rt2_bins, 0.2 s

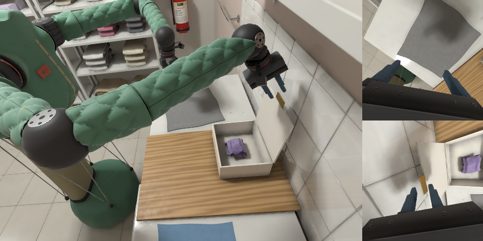R 1045 -313 325, 53 -1 -85, -85 2 -53, 30. L 689 76 185, 0 0 -100, 45 -89 0, 110. Camera 767 -846 750, -5 72 -69, 99 -4 -12

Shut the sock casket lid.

0 133 130 121 128 128 128 185 128 128 128 128 128 128 0
